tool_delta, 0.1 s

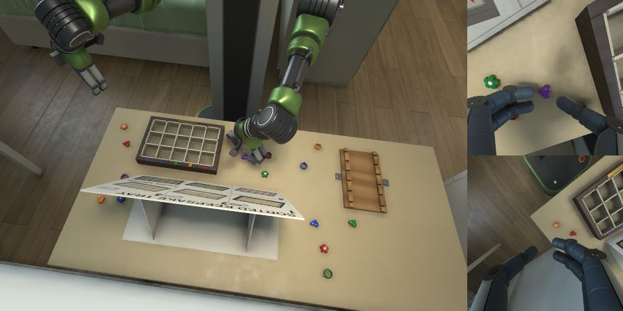R -377 556 521, 0 100 0, 77 0 -63, 22, tips 0 -20 146, 12 19 146, -12 19 146. L 61 710 393, 0 100 0, -78 0 63, 30, tips 0 24 130, 12 -23 130, -12 -22 130. Base. Camera 730, 3 88 48, 100 -3 0

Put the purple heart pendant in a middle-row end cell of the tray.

R500500500500500500501t500501500i500500500m500500500 L500501510500499502491t500495500i500505501m500505500 B500500500
